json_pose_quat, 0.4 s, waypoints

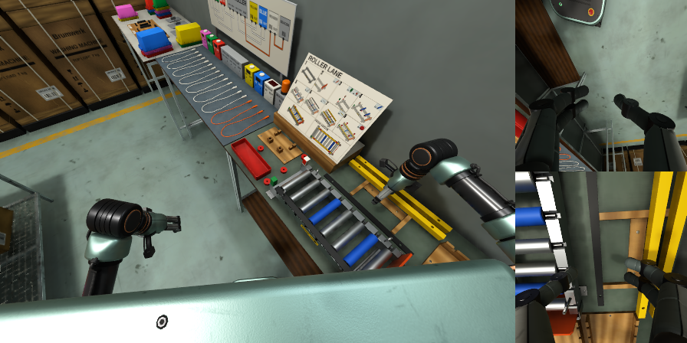R 392 -479 119, -1 0 -100, 50 -87 -1, 65, tips 0 -42 142, 12 41 143, -12 41 143. L 330 269 130, 21 0 -98, -15 99 -3, 36, tips 0 27 145, 12 -26 146, -12 -26 147. Base. Camera 123 -7 731, 56 -4 -83, -8 -100 0
{"right": {"position": [0.392, -0.479, 0.119], "rotation": [0.002, -0.966, -0.259, 0.003], "gripper": 0.065, "thumb": [0.000, -0.042, 0.142], "index": [0.012, 0.041, 0.143], "middle": [-0.012, 0.041, 0.143]}, "left": {"position": [0.330, 0.269, 0.130], "rotation": [0.104, -0.078, 0.992, -0.007], "gripper": 0.036, "thumb": [0.000, 0.027, 0.145], "index": [0.012, -0.026, 0.146], "middle": [-0.012, -0.026, 0.147]}, "base": [0.000, 0.000, 0.000]}

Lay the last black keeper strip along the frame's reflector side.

{"right": {"position": [0.394, -0.477, 0.043], "rotation": [-0.001, -0.966, -0.259, 0.001], "gripper": 0.066}, "left": {"position": [0.330, 0.269, 0.129]}}
